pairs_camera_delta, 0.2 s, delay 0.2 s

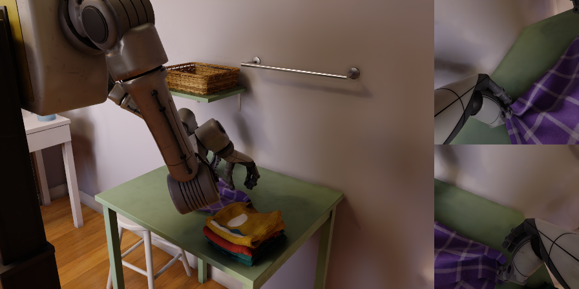R 78 137 1256, 0 93 36, 94 -13 33, 39, tips 14 23 134, 25 78 135, 6 78 136, -11 79 131. L -29 95 1507, -4 93 35, -96 7 -28, 0, tips 19 -51 131, 27 -62 136, 5 -58 135, -11 -53 131. Base. Camera 662, 0 -93 -36

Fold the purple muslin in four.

R: position x=-1 y=+2 z=+1 rotation rx=+0.4 ry=-1.9 rz=-0.7 grip=-8 thumb thumb_x=+1 thumb_y=+5 thumb_z=+0 index index_x=+0 index_y=-5 index_z=+0 middle middle_x=+0 middle_y=-6 middle_z=+0 ring ring_x=+0 ring_y=-5 ring_z=+0 | L: position x=+0 y=+0 z=+0 thumb thumb_x=+2 thumb_y=-19 thumb_z=-10 index index_x=-5 index_y=+20 index_z=-8 middle middle_x=+1 middle_y=+7 middle_z=-4 ring ring_x=+0 ring_y=+0 ring_z=+0 | base forward=+0 left=+0 turn_left=+0.0
